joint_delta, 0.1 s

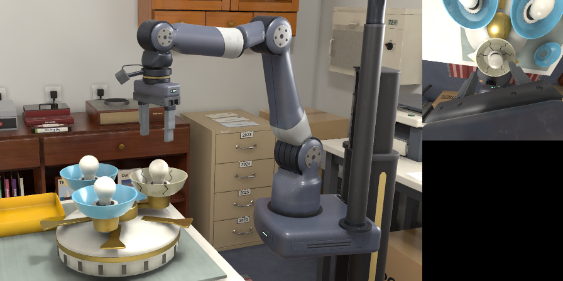R joints -25 27 57 0 96 168, 492 202 306, 0 0 -100, 60 -80 0, 72. Torso joints 412. Base. Camera 609 1423 606, -19 -95 -25, -98 19 2

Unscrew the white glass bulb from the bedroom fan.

R500500500500500495500
